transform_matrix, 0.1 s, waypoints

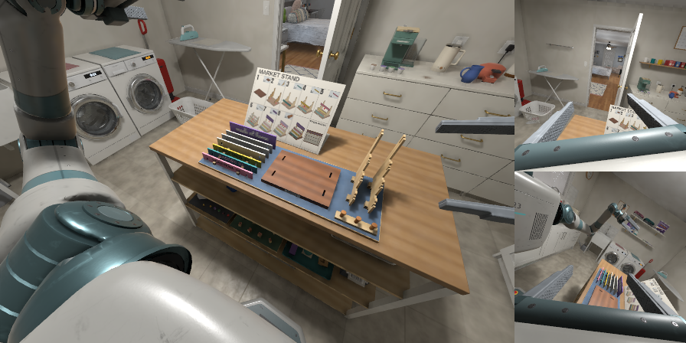R 461 -107 1191, -15 96 -23, 89 23 40, 128. L 509 580 1353, 97 20 -16, 24 -93 29, 128. Base. Head 32 46. Camera 122 43 1390, 58 37 -73, 53 -85 0
right matrix: -0.435 0.887 -0.153 0.461 0.140 0.235 0.962 -0.107 0.890 0.397 -0.226 1.191; gripper: 0.128
left matrix: 0.088 0.235 0.968 0.509 0.313 -0.929 0.197 0.580 0.946 0.285 -0.155 1.353; gripper: 0.128
base: 0.000 0.000 0.000
head: 0.563 0.811

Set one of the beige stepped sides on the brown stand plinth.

right matrix: -0.435 0.887 -0.153 0.460 0.139 0.234 0.962 -0.107 0.890 0.397 -0.226 1.191
left matrix: 0.088 0.234 0.968 0.509 0.312 -0.929 0.197 0.581 0.946 0.285 -0.155 1.352
base: -0.014 0.024 0.012
